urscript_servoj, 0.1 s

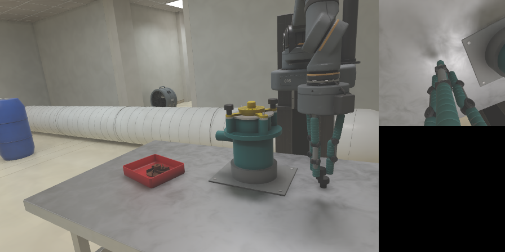R joints -11 -5 48 102 -9 34 -8, 585 136 840, 0 0 -100, 27 -96 0, 25. Torso joints 778. Camera 1204 192 1104, -81 -54 -23, -54 84 -9
servoj([-0.1945, -0.0837, 0.8440, 1.7753, -0.1572, 0.6012, -0.1414])
rq_move(205)
set_torso([0.778])

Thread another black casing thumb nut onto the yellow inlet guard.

servoj([-0.1219, -0.1557, 0.6947, 1.7675, -0.2119, 0.7993, -0.5889])
rq_move(223)
